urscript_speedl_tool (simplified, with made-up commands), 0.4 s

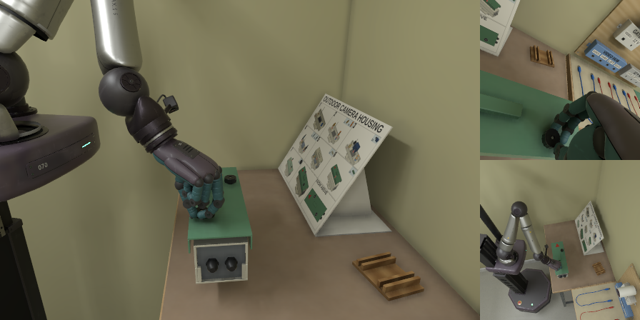R -70 295 524, 0 100 0, 96 0 -27, 5, tips 8 36 122, 23 62 126, 5 51 121, -10 43 56, -22 42 51. Base. Camera 455, 0 35 93, 100 0 0

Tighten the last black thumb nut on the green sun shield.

speedl(in_tool([0.001, 0.001, 0.000, -0.01, 0.00, 0.01]), a=5)
rq_move(254)
set_thumb([-0.026, 0.003, 0.002])
set_index([0.002, 0.004, 0.005])
set_middle([0.000, -0.014, -0.004])
set_ring([0.000, 0.000, 0.000])
set_little([0.000, 0.000, 0.000])
set_base([0.000, 0.000, 0.000])
